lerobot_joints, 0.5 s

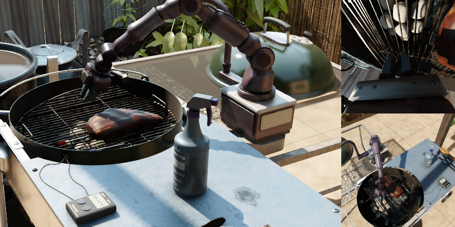R joints 24 48 -2 80 -18 29 -14, 499 -274 867, 29 -33 -90, 0 94 -35, 17. Camera 1157 1297 1641, -48 -76 -44, -85 52 2
{"j1.pos": 24.1, "j2.pos": 48.0, "j3.pos": -2.2, "j4.pos": 79.9, "j5.pos": -17.8, "j6.pos": 29.2, "j7.pos": -14.2, "grip.pos": 18}

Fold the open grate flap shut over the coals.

{"j1.pos": 26.8, "j2.pos": 49.6, "j3.pos": -1.0, "j4.pos": 76.8, "j5.pos": -17.3, "j6.pos": 30.4, "j7.pos": -17.0, "grip.pos": 18}
